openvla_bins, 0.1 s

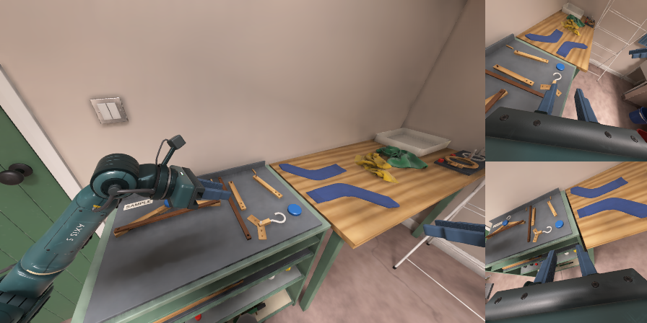R 393 134 323, -35 16 92, 93 -6 36, 38. L -54 73 401, 76 23 61, 53 32 -78, 34. Base. Camera 536, 0 -86 -52

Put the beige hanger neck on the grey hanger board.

132 137 138 119 138 127 87 140 136 141 127 126 137 80 128 128 128
